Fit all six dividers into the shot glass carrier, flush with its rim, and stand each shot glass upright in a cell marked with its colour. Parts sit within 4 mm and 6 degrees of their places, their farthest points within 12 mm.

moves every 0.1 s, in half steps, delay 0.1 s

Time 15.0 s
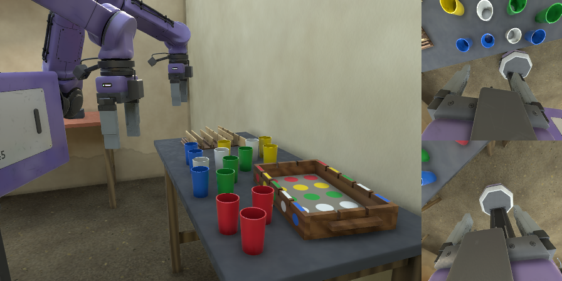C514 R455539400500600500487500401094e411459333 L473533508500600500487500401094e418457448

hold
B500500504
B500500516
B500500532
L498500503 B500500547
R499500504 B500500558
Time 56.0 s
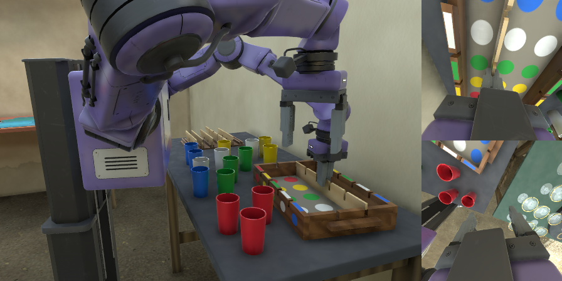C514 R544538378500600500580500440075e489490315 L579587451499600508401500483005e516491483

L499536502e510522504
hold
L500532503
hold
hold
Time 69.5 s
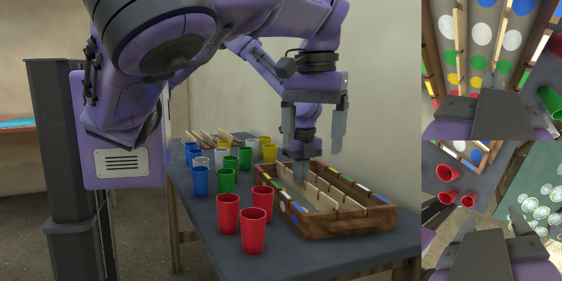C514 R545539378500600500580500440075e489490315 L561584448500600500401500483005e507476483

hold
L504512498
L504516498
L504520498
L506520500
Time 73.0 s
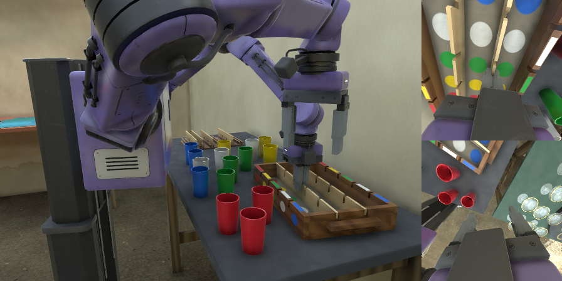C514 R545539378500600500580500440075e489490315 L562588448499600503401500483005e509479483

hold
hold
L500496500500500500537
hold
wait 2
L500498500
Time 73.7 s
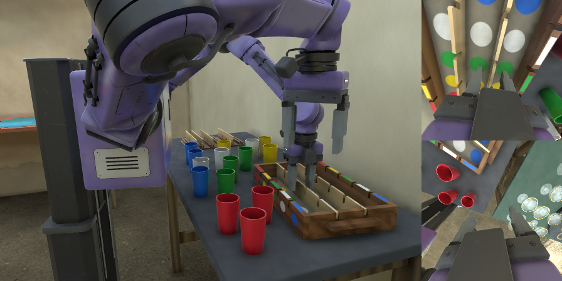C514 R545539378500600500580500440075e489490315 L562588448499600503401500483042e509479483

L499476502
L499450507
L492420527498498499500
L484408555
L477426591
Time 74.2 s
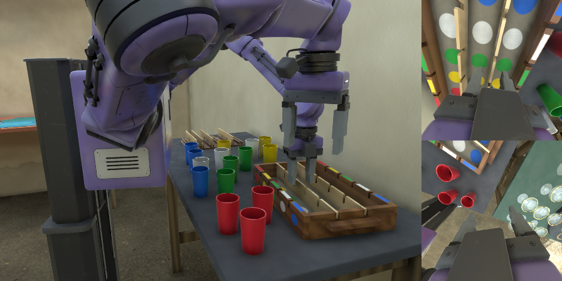C514 R545539378500600500580500440075e489490315 L561582449499600503401500483042e507476485

L470454620499498502500
L464480639499496502500
L461492646
L461498649500496500500
L458500649500496500500
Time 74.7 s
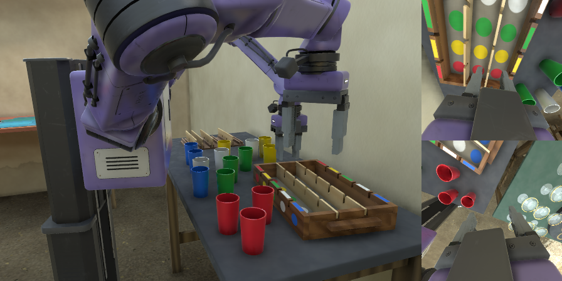C514 R545539378500600500580500440075e489490315 L556572471500600502402500481042e498465501

L458500649499496502500
L459500650499496502500
L459500650499496502500
L459500650500496500500
L459500650500496500500
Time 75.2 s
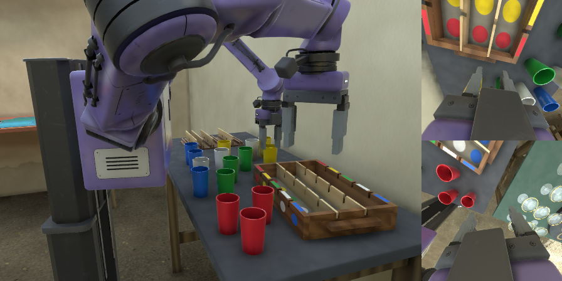C514 R545539378500600500580500440075e489490315 L548571500500600500402500479042e487462519

L459500650500496500500
L459500650500496500500
L459502650500496500500
L461502652502496501500
L460500653502496501500
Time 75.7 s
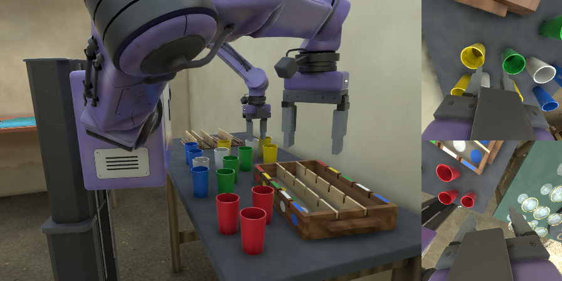C514 R545539378500600500580500440075e489490315 L541571529500600499403500476042e475464535

L460500653502496501500
L458500652502496501500e462518538
L460500653502496501500e481508518
L460500653502496501500e500502503
L461498654503496500500e515502498
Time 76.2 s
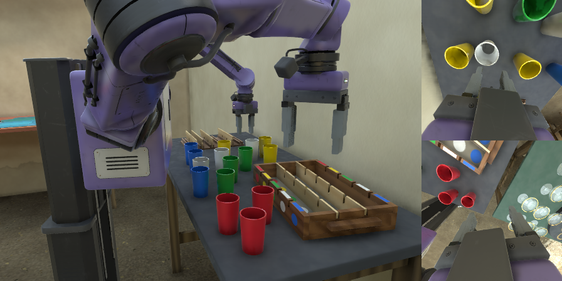C514 R545539378500600500580500440075e489490315 L533571558500600499404500474042e466468544

L460496653503496500500e524508500
L460496653503496500500e531514503
L460496653e534524513
L461496652e525538529
L462496650
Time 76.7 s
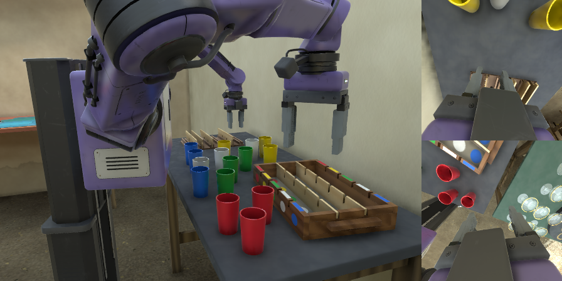C514 R545539378500600500580500440075e489490315 L525571588500600499404500471042e470470545

L461498649
L461500646
L464500630
L472500605
L481500568
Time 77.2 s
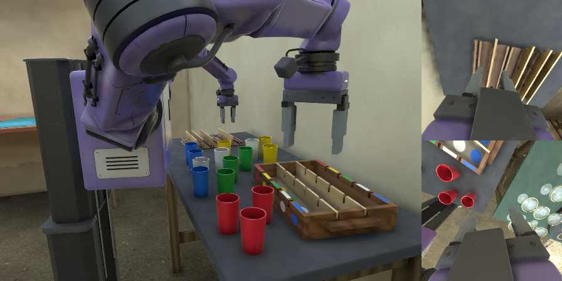C514 R545539378500600500580500440075e489490315 L518570616500600499404500471042e471482556

hold
hold
hold
hold
hold
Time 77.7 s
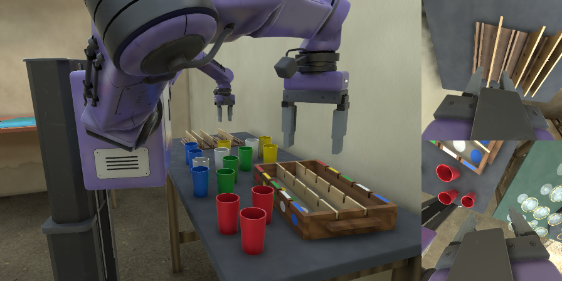C514 R545539378500600500580500440075e489490315 L516570625500600499404500471042e471488559

L499518502
L499538502
L497568500
L500588500
L498590499
L500576500
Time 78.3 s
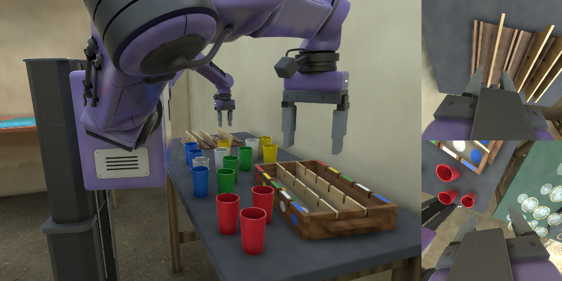C514 R545539378500600500580500440075e489490315 L515579625500600499404500471042e472492561

L498550499
L500524500
hold
hold
hold
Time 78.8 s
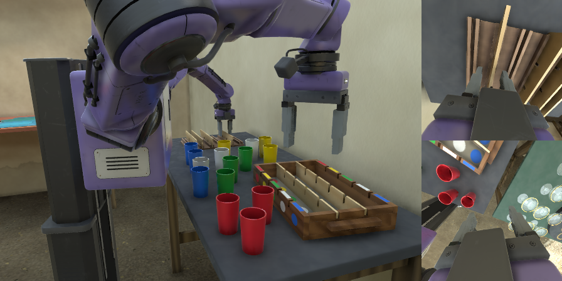C514 R545539378500600500580500440075e489490315 L515589625500600499404500471042e473497562

L500500500502498501460
L500500500502498501460
L500500500500500500470
hold
L500500500
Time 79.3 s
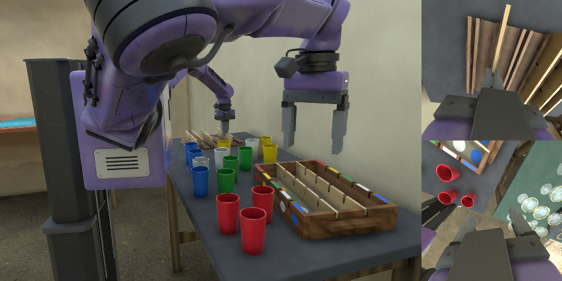C514 R545539378500600500580500440075e489490315 L515589625500600500405500470005e474497562

Le479506509
Le460518518
Le445528524
Le437542527
Le438548526
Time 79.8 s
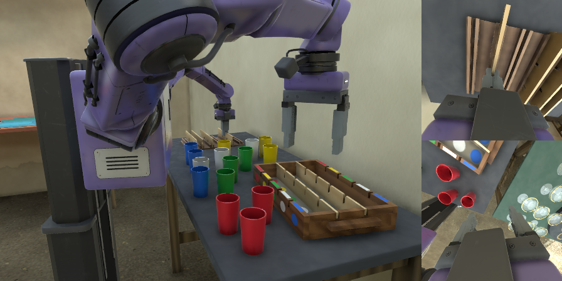C514 R545539378500600500580500440075e489490315 L515589625500600500404500471005e469499564

Le438558523
Le446562519
Le449574516
L500494500e460568513
L501472498e478522504
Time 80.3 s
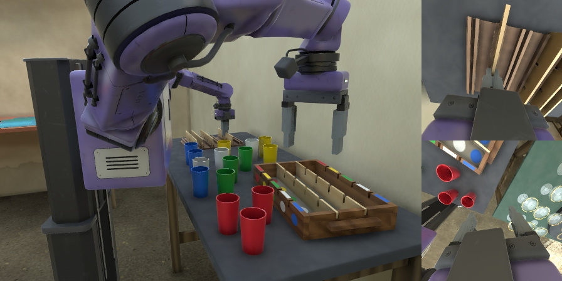C514 R545539378500600500580500440075e489490315 L515589625500600500404500471005e458510569

L504444490502498501500e497454492
L514420462502490501500e516380472
L522410429501482498500e524342454
L527420396500472500500e528336437
L530436375498466499500e528354429
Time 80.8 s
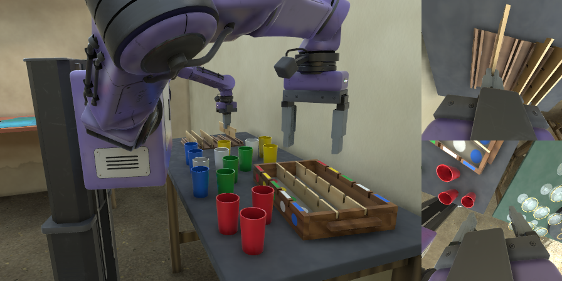C514 R545539378500600500580500440075e489490315 L518577619500600501406501466005e457500567

L533450362497462500500e527376426
L537458357497462500500e526394424
L539460354497462500500
L541466350497462500500
L542474348497462500500
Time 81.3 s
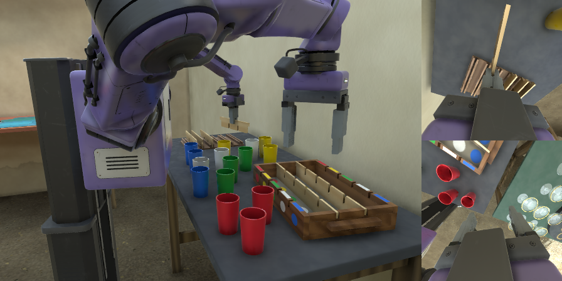C514 R545539378500600500580500440075e489490315 L525567592501600501417501444005e462475553

L543484347499462502500
L543494347499462502500
L543500347499460502500
L543504347497460500500
L542504345497460500500
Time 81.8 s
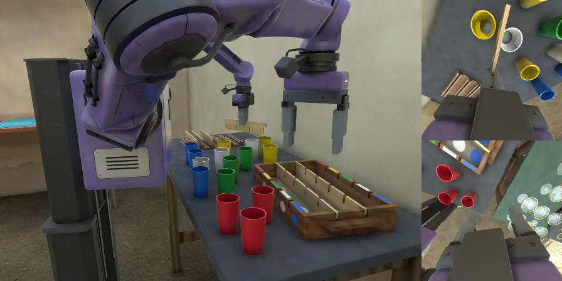C514 R545539378500600500580500440075e489490315 L534564563500600501434501424005e469463537

L542504345498462499500
L545504345498462499500
L545504345498462499500
L545504345497462500500
L543504344497462500500
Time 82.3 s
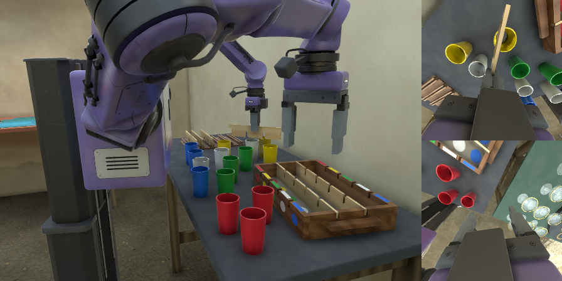C514 R545539378500600500580500440075e489490315 L543564534500600501456501410005e478457520

L542506345497462500500
L542506345497462500500
L543508344497462500500
L543508344497462500500
L543510344497462500500
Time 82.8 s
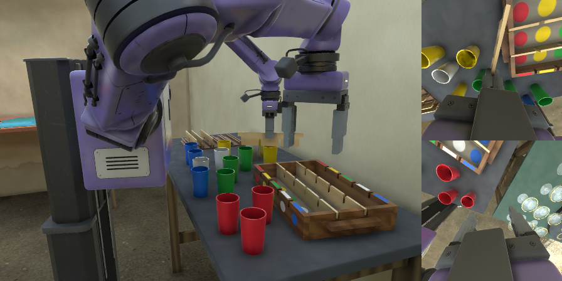C514 R545539378500600500580500440075e489490315 L551565504500600501481501402005e485457501

L543512344497462500500
L543514344497462500500e535532432
L543512344498462499500e539534455
L543512344498464499500e546538471
L542512345497472500500e552544479
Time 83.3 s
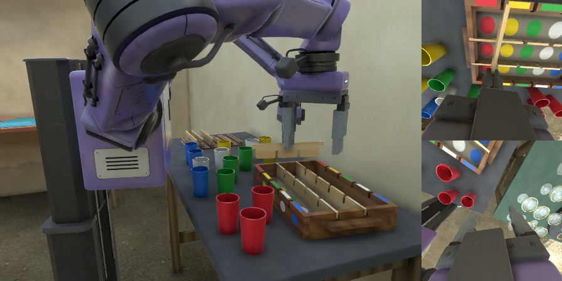C514 R545539378500600500580500440075e489490315 L560567475500600501507501400005e492462485

L543512347e558552482
L543510347e563562483
L543510347e565572480
L543510347e566584473
L542512354e563594467
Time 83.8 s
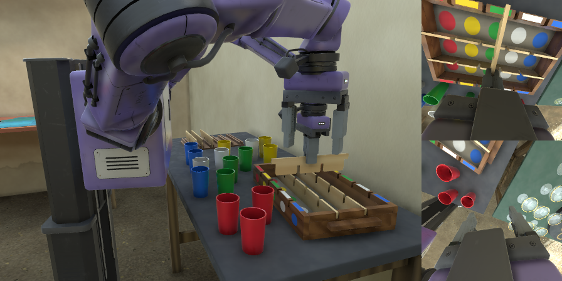C514 R545539378500600500580500440075e489490315 L568569445499600501516501401005e503472481

L537518373e557596468
L529524400e546588471
L517520438498498499500e529560482
L509512468
hold
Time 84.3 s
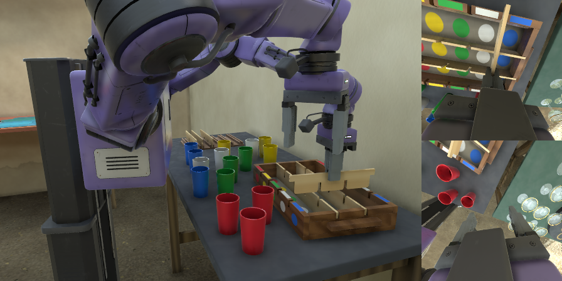C514 R545539378500600500580500440075e489490315 L574572424500600500517500401005e513489475

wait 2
L500500500
L500502500
L499510502
L499520502e508512507
L499534502e512520511
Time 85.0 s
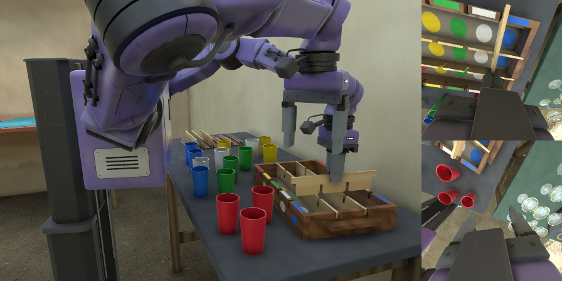C514 R545539378500600500580500440075e489490315 L575573423500600500517500401005e514491474

L499544502e518530516
L499552502e521536516
L500552500e520538517
L500550500e518536513
L500544500e513530509
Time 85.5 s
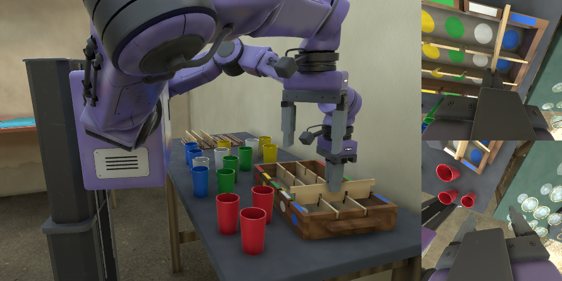C514 R545539378500600500580500440075e489490315 L575580423500600500517500401005e517496477

L500532500e508520507
hold
hold
hold
hold
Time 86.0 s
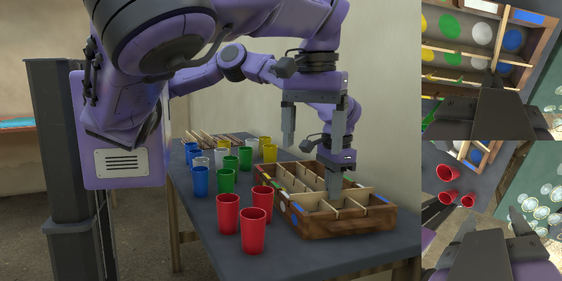C514 R545539378500600500580500440075e489490315 L574584423499600499517499401005e519500478

L502508501501500498500
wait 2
L502500501
L502494501
L502490501
L502488501
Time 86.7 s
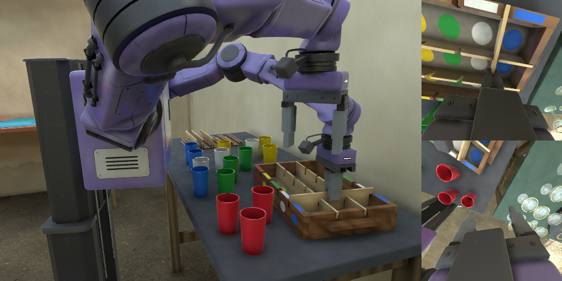C514 R545539378500600500580500440075e489490315 L574584423500600500517500401005e518499478

hold
hold
hold
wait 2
L500506500
L500518500
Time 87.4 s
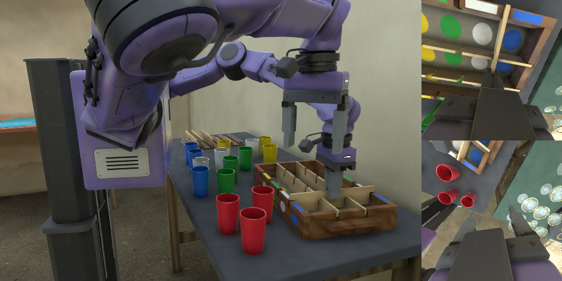C514 R545539378500600500580500440075e489490315 L575583423500600500517500401005e518498478

L500526500
L500534500
L500536500
L502532501
L502530501
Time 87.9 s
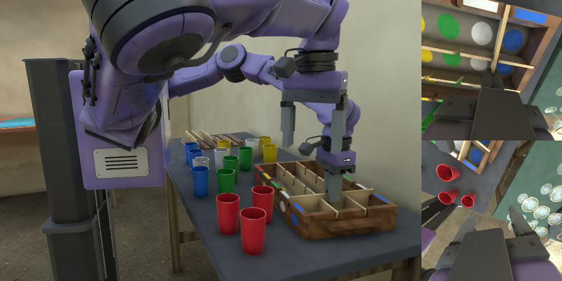C514 R545539378500600500580500440075e489490315 L574586423500600500517500401005e519500478

L502526501
hold
hold
hold
L500510500
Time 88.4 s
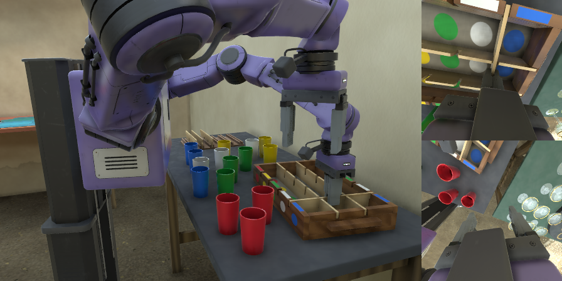C514 R544539378500600500580500440075e489490315 L575588423500600500517500401005e519501477

L500502500
L500500500
hold
hold
hold
L500500500500500500538
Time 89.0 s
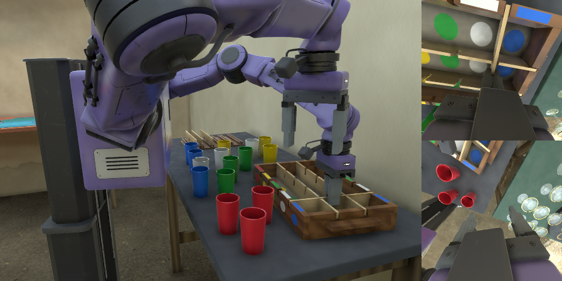C514 R545539378500600500580500440075e489490315 L575588423500600500517500401005e519501477

hold
hold
hold
L499486502
L499462502
